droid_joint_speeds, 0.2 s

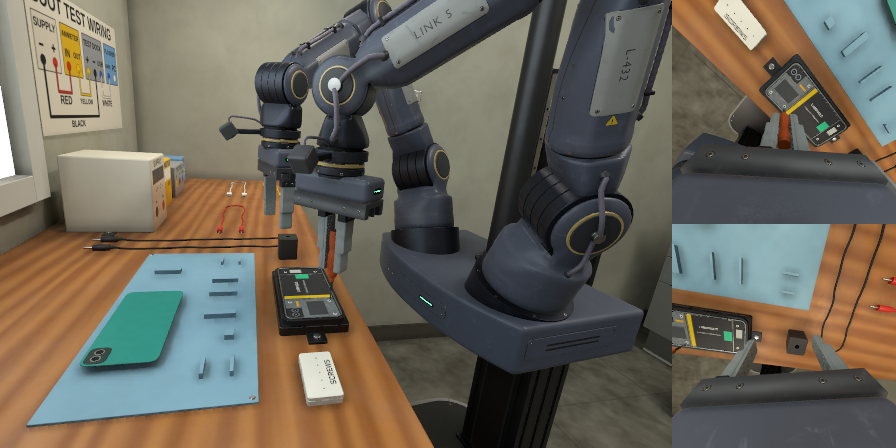R joints -25 30 1 100 -22 61 30, 432 -69 913, 1 -1 -100, 14 -99 1, 80. L joints -16 21 4 112 -25 57 -107, 389 129 899, 0 0 -100, 61 -80 0, 14. Torso joints 437. Camera 550 571 1085, -33 -90 -27, -94 32 7

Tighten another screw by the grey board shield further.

[0.00, 0.00, 0.00, 0.00, 0.00, 0.00, 0.00, 0.27, 0.33, 0.04, 0.42, -0.03, -0.18, 0.09, -2.04, 1.00, 0.000]
